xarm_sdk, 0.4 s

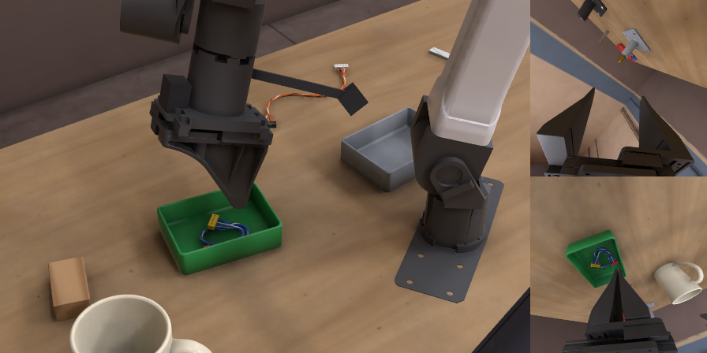R 251 -190 70, 7 35 -93, -68 70 21, 2. L 327 281 152, 91 -32 -26, 17 87 -46, 75. Camera -40 401 624, 32 -71 -63, -92 -40 -1
right.set_servo_cartesian([250.9, -190.2, 70.0, 167.2, 17.0, -139.6])
right.set_gripper_position(27)
left.set_servo_cartesian([327.4, 281.1, 152.0, -120.1, 58.2, -135.3])
left.set_gripper_position(850)

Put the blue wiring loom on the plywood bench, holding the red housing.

right.set_servo_cartesian([253.8, -179.8, 27.8, 169.1, 17.3, -136.9])
